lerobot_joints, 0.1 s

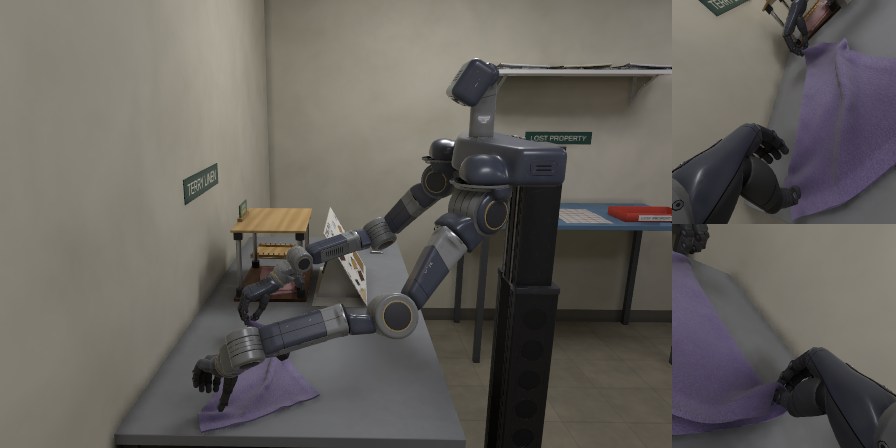R joints 32 48 -77 61 37 -28 9, 659 -116 852, 25 6 -97, 87 41 25, 0, tips 16 42 125, 21 59 125, 4 55 127, -12 50 122, -28 51 109. L joints 29 53 -28 29 72 -64 -96, 660 285 853, 25 -6 -97, -48 86 -18, 47, tips 15 -15 124, 21 -78 126, 4 -78 125, -12 -78 122, -27 -80 110. Torso joints 651. Base. Camera 376 1294 1508, 2 -97 -24, -100 -2 0
{"right_j1.pos": 32.2, "right_j2.pos": 47.6, "right_j3.pos": -77.1, "right_j4.pos": 61.3, "right_j5.pos": 37.4, "right_j6.pos": -28.2, "right_j7.pos": 8.6, "right_grip.pos": 0, "right_thumb_x.pos": 16.5, "right_thumb_y.pos": 41.6, "right_thumb_z.pos": 124.6, "right_index_x.pos": 20.9, "right_index_y.pos": 58.6, "right_index_z.pos": 125.0, "right_middle_x.pos": 4.3, "right_middle_y.pos": 54.6, "right_middle_z.pos": 127.4, "right_ring_x.pos": -12.1, "right_ring_y.pos": 49.6, "right_ring_z.pos": 121.9, "right_little_x.pos": -27.6, "right_little_y.pos": 51.3, "right_little_z.pos": 109.3, "left_j1.pos": 29.3, "left_j2.pos": 52.7, "left_j3.pos": -28.2, "left_j4.pos": 29.2, "left_j5.pos": 71.5, "left_j6.pos": -64.2, "left_j7.pos": -96.0, "left_grip.pos": 49, "left_thumb_x.pos": 14.9, "left_thumb_y.pos": -15.4, "left_thumb_z.pos": 124.3, "left_index_x.pos": 21.2, "left_index_y.pos": -78.0, "left_index_z.pos": 125.7, "left_middle_x.pos": 4.1, "left_middle_y.pos": -77.6, "left_middle_z.pos": 125.1, "left_ring_x.pos": -12.5, "left_ring_y.pos": -78.3, "left_ring_z.pos": 121.7, "left_little_x.pos": -27.5, "left_little_y.pos": -80.0, "left_little_z.pos": 109.6, "t1.pos": 650.8, "forward.pos": 0.0, "left.pos": 0.0, "turn_left.pos": 0.0}

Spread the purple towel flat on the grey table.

{"right_j1.pos": 32.2, "right_j2.pos": 47.7, "right_j3.pos": -77.0, "right_j4.pos": 61.3, "right_j5.pos": 37.4, "right_j6.pos": -28.2, "right_j7.pos": 8.6, "right_grip.pos": 0, "right_thumb_x.pos": 17.2, "right_thumb_y.pos": 61.2, "right_thumb_z.pos": 116.4, "right_index_x.pos": 20.3, "right_index_y.pos": 50.4, "right_index_z.pos": 122.2, "right_middle_x.pos": 4.8, "right_middle_y.pos": 44.7, "right_middle_z.pos": 122.9, "right_ring_x.pos": -12.0, "right_ring_y.pos": 49.6, "right_ring_z.pos": 121.9, "right_little_x.pos": -27.9, "right_little_y.pos": 51.5, "right_little_z.pos": 109.3, "left_j1.pos": 30.0, "left_j2.pos": 53.0, "left_j3.pos": -28.3, "left_j4.pos": 30.3, "left_j5.pos": 71.1, "left_j6.pos": -65.2, "left_j7.pos": -95.2, "left_grip.pos": 50, "left_thumb_x.pos": 15.0, "left_thumb_y.pos": -15.4, "left_thumb_z.pos": 124.0, "left_index_x.pos": 20.9, "left_index_y.pos": -78.2, "left_index_z.pos": 125.2, "left_middle_x.pos": 4.2, "left_middle_y.pos": -77.7, "left_middle_z.pos": 125.1, "left_ring_x.pos": -12.4, "left_ring_y.pos": -78.4, "left_ring_z.pos": 121.7, "left_little_x.pos": -27.4, "left_little_y.pos": -80.0, "left_little_z.pos": 109.6, "t1.pos": 650.9, "forward.pos": 0.0, "left.pos": 0.0, "turn_left.pos": 0.0}
